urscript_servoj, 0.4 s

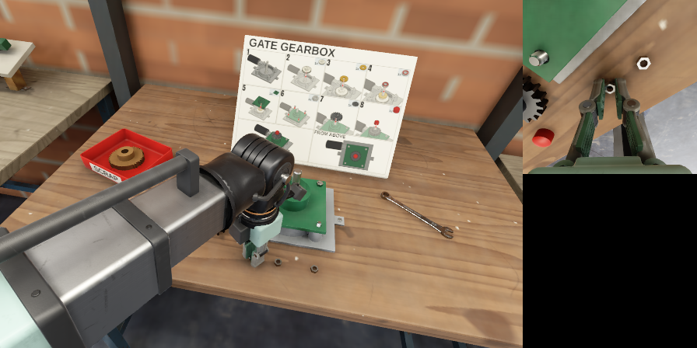R joints -1 83 63 63 0 -83 10, 632 15 16, 0 0 -100, -15 -99 0, 12. Torso joints 682. Base. Camera 384 -172 512, 59 44 -68, 64 -76 6
servoj([-0.0251, 1.4538, 0.063, 0.063, 0.0025, -1.4534, 0.1789])
rq_move(222)
set_torso([0.682])
set_base([0.000, 0.000, 0.0000])

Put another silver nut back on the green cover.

servoj([-0.0257, 1.4782, 0.063, 0.063, 0.0026, -1.4781, 0.0746])
rq_move(255)
set_base([0.000, 0.000, -0.0001])
